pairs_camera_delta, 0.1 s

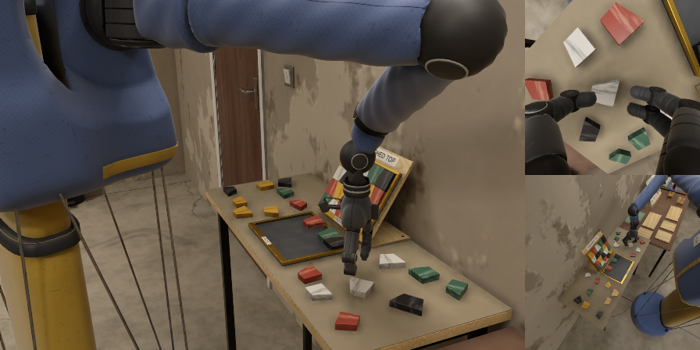R 217 208 1231, 4 94 33, 35 -32 88, 48, tips 0 -36 159, 15 35 161, -15 35 160. Base. Camera 669, -4 -94 -33

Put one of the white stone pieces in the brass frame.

position x=+5 y=+11 z=-16 rotation rx=+0.1 ry=+6.9 rz=+2.4 grip=+1 thumb thumb_x=+0 thumb_y=+0 thumb_z=+0 index index_x=+0 index_y=+0 index_z=+0 middle middle_x=+0 middle_y=+0 middle_z=+0 | base forward=+0 left=+0 turn_left=+0.0
